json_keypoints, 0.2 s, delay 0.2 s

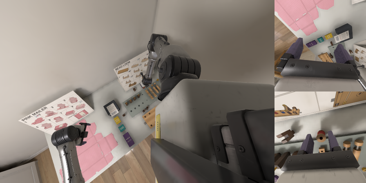R 124 -496 61, 15 -19 -97, -78 -63 0, 45. L 497 4 328, 0 0 -100, 0 -100 0, 94. Base. Head -86 69. Camera 164 -56 975, 2 -36 -93, -100 -7 0
{"right": {"points": [106.3, -473.0, 177.8, 149.2, -475.3, 61.2, 98.9, -515.8, 61.4]}, "left": {"points": [497.3, 4.2, 448.3, 497.4, -52.8, 328.3, 497.3, 61.2, 328.3]}, "base": [0.0, 0.0, 0.000], "head": [-1.502, 1.200]}

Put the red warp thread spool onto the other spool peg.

{"right": {"points": [105.7, -472.8, 165.3, 148.6, -475.2, 48.7, 98.3, -515.7, 48.9]}, "left": {"points": [497.4, 4.3, 448.3, 497.4, -52.7, 328.3, 497.4, 61.3, 328.3]}}
